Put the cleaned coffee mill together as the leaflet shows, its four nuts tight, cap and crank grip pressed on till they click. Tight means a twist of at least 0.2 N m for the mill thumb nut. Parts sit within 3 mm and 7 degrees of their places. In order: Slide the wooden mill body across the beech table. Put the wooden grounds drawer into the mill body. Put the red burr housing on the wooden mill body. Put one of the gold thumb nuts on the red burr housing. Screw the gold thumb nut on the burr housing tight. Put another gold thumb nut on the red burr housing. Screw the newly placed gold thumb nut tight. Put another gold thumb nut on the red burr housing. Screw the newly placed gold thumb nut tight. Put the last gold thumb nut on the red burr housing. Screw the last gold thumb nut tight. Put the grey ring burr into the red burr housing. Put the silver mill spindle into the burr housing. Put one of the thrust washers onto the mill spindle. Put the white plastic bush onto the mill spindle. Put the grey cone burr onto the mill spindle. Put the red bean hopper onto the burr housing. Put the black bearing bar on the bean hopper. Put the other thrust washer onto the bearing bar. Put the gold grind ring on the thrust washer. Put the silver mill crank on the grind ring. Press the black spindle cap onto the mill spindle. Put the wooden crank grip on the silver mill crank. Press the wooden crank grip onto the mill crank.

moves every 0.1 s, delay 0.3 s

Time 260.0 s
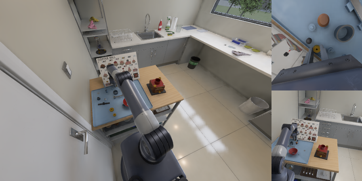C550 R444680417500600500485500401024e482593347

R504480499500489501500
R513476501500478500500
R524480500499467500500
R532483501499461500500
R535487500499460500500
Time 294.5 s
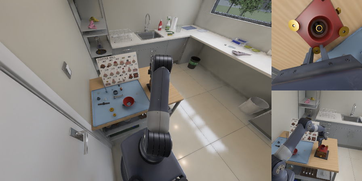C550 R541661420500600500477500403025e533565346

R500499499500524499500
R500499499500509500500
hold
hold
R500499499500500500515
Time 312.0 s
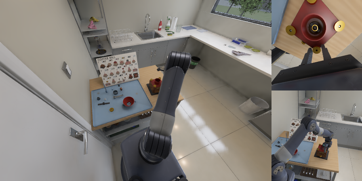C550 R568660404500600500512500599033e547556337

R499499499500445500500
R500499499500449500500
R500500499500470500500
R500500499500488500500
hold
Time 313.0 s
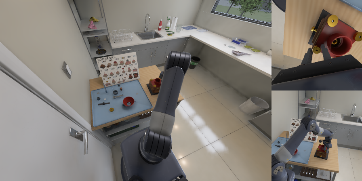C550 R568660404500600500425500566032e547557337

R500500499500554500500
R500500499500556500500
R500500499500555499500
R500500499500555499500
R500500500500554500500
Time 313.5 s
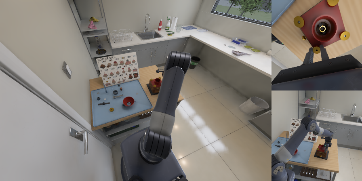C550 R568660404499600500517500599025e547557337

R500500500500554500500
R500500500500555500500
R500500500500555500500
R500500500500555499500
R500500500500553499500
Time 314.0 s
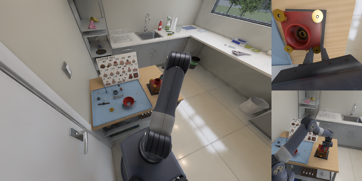C550 R568660404499600500594501535025e547557337

R500500500500539500500
R500500500501526500500
R500500500501519499500
R500500500500518499500
R500500500500518500500
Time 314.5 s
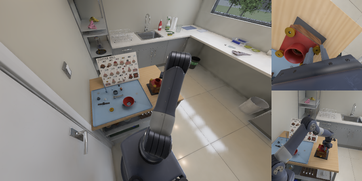C550 R568660404499600500591501459025e547557337

R500500500500520500500
R500500500500533500500
R500500500500547500500
R500500500500552499500
R500500500500554499500
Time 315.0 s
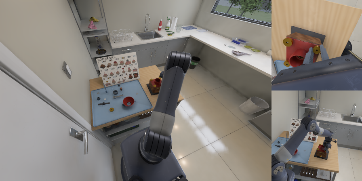C550 R568660404499600500568501427025e547557337

R500500500500556499500
R500500500500554500500
R500500500500554500500
R500500500500554499500
R500500499500555499500
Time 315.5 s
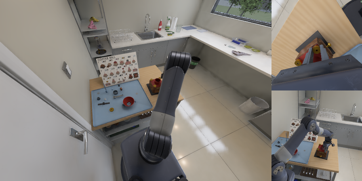C550 R568660404500600500465500406025e547557337

R500500499500555500500
R500500499501554500500
R500500499500548499510
R500500499500509499508
R500500500500467500500
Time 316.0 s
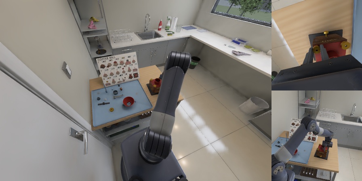C550 R568660404500600500402500482025e547557337

R500499500500449500500
R500499499500445500500
R500499499500445500500
R500499499500445501500
R500499499500446501500
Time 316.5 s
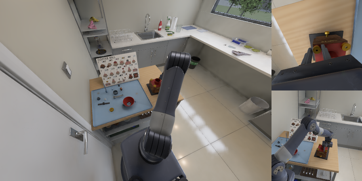C550 R568661404500600500414500449033e547557337

R500499499500445500500
R500499499500446500500
R499500499500446501500
R500500499500446501500
R500499499500445500500
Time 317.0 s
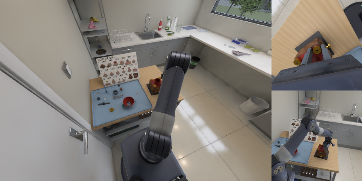C550 R568660404500600501512501401033e547556337

R500499499500446500500
R499499499500445500500
R500500499500446500500
R500499500500445500500
R500499500500445501500
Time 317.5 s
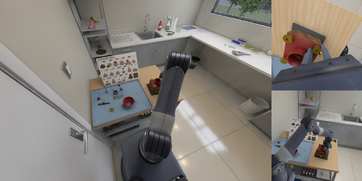C550 R568660404499600500591501459033e547557337

R500499499500446501500
R500499499500446500500
R500499499500446500500
R500499499500446500500
R500500499500446500500
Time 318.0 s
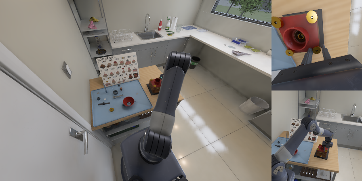C550 R568660404499600500581501558033e547557337

R499500499500446500500
R500499499500445500500
R500499499500444500500
R500499499500445500500
R500499499500445501500
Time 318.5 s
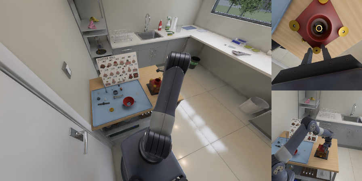C550 R568661404500600500502501600033e547557337

R500499499500449501500
R500500499500468500500
hold
hold
hold
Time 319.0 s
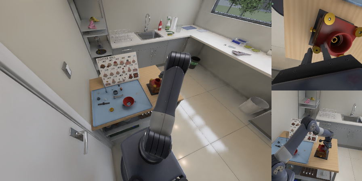C550 R568661404500600500417500556033e547557337

R500499499501523500480
R500499499501546500500
R500499499500553500500
R500499499500555500500
R500499499500555500500
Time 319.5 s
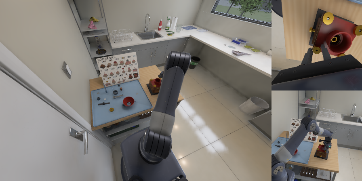C550 R568660404500600500439500579026e547557337

R500499499500555500500
R500499499500554499500
R500499499500555499500
R500499499500555500500
R500499499500554500500
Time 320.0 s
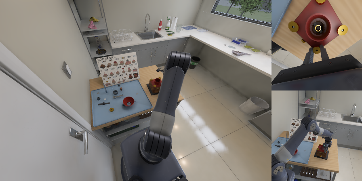C550 R568661404500600500537500593025e547557337

R500500499500555500500
R500500499500554500500
R500500499500554500500
R500500499500555500500
R500500499500554499500
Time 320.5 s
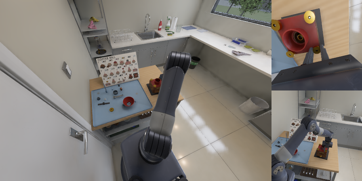C550 R568661404499600500599501515025e547557337

R500500499500554499500
R500500499500555500500
R500500499500555500500
R500500500500555499500
R500500500500554499500
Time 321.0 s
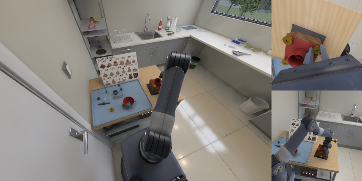C550 R568661404499600501563501423025e547557337

R500500500500554500500
R500500500500554500500
R500500500500555499500
R500500500500554499500
R500500500500554500500
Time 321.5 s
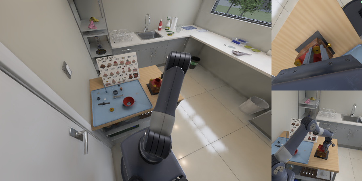C550 R568661404499600500475500403025e547557337

R500500500501554500500
R500500500501555499500
R500500500500548499510
R500500500500509500508
R500500499500467500500
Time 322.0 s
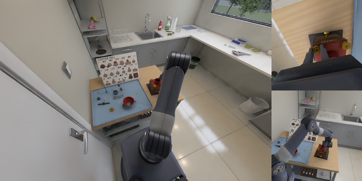C550 R568661404500600500402500482025e547557337

R500499499500449500500
R500498499501445500500
R500499499501445500500
R500499499500445500500
R499500499500446500500
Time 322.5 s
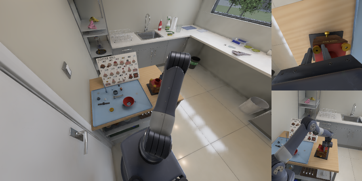C550 R568661404500600500420500439033e547557337

R500500499500446500500
R500499499500446500500
R500499499499445501500
R500499499499446501500
R500500499500445500500
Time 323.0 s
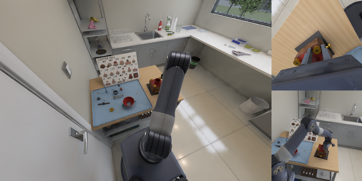C550 R568661404500600501513501401033e547557337

R500499499501445500500
R499499499500446500500
R500499499500447500500
R500499500500446500500
R500499499500446500500
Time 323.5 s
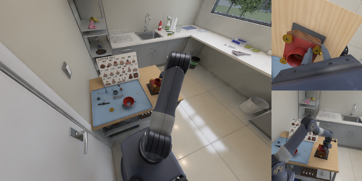C550 R568661404499600500592501460033e547557337

R500500499500445500500
R500499499500446501500
R500499499500445500500
R500499499500445500500
R499499499500445500500
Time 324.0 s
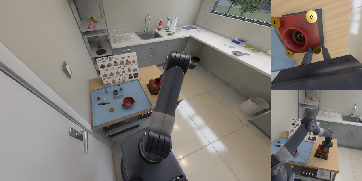C550 R568661404499600500581501558033e547557337

R500500499500445500500
R500500500500446500500
R500499500500447500500
R500499499500446500500
R500499499500446500500
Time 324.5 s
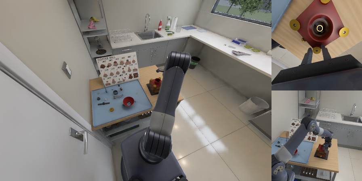C550 R568661404500600500490500600033e547557337

R500499499500449500500
R500499499500468500500
R500499499500489500500
hold
hold
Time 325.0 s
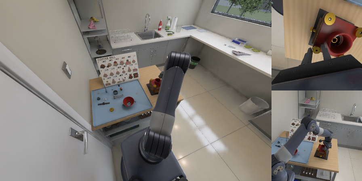C550 R568661404500600500417500555033e547557337

R500500499500523500480
R500500499500546500500
R500499499500554500500
R500499499500554500500
R500499499500556499500
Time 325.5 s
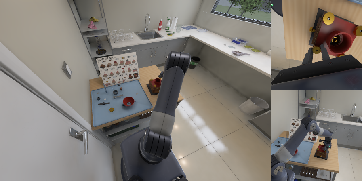C550 R568661404500600500439500579025e547557337

R500499499500554499500
R500499499500555500500
R500499499500555500500
R500499500500555499500
R500499500500555499500
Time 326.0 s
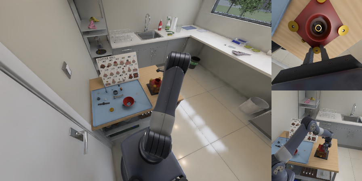C550 R568661404499600500537501593025e547557337

R500499500501555500500
R500499500501554500500
R500499500500555499500
R500499500500554499500
R500499500501555499500
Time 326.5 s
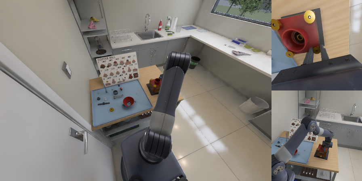C550 R568661404499600500599501515025e547557337

R500499500501555500500
R500499500500555500500
R500499500500554500500
R500499500500555499500
R500499500500555499500
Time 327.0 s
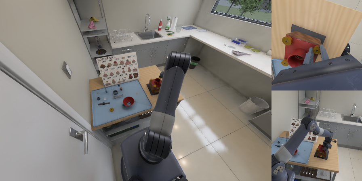C550 R568661404499600500564501423024e547557337

R500499500501555499500
R500499500501554499500
R500499500500555500500
R500499500500555500500
R500500500501554500500
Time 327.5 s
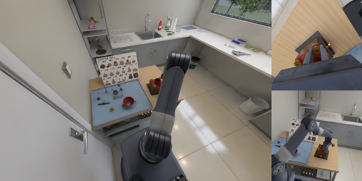C550 R568661404500600500466500406024e547557337

R500500500501555499500
R500500500500554499500
R500500500500547499510
R500500500500509499500
R500500500500470500500
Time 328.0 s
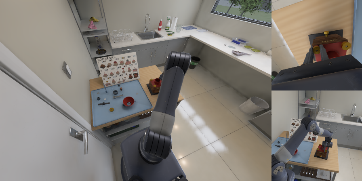C550 R568661404500600500401500483023e547557337

R500500500500451500500
R500500500501448500500
R500500500501446500500
R500500500500446500500
R500499499500447500500
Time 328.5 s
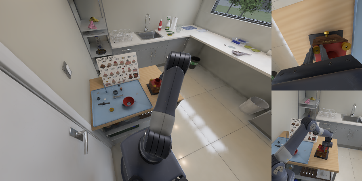C550 R568661404500600500417500444023e547557337

R500499499500448500500
R500499498500448500500
R499500499500448501500
R499499499500448501500
R500500499500448500500
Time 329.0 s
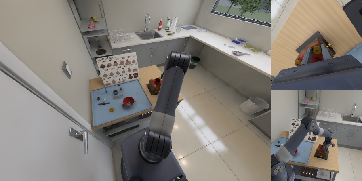C550 R568661404500600501503501400033e547557337

R500499499500448500500
R500499499500448500500
R500499499500449500500
R500499499500449500500
R500500499500448500500
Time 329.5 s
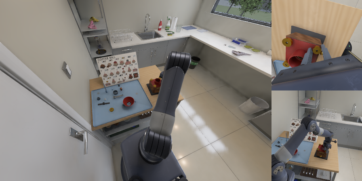C550 R568661404499600501586501449033e547557337

R500500499500448500500
R500499499500449500500
R500499499500449500500
R500499499500449500500
R500499499500448500500
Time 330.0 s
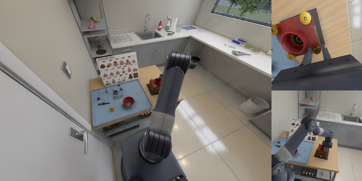C550 R568661404499600500590501544033e547557337

R500499500500448500500
R499499500500449500500
R499500499500448500500
R500499499500449500500
R500499499500449500500
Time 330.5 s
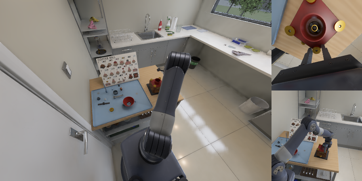C550 R568661404500600500513500599033e547557337

R500499499500452500500
R500499499500471500500
R500499499500490500500
hold
hold
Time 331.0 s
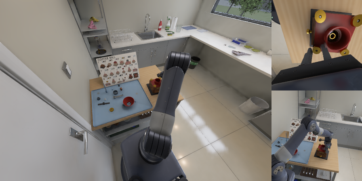C550 R568661404500600500434500575033e547557337

R500500499500522500480
R500500499500544500500
R500499499500552500500
R500499499500553500500
R500499499500551500500
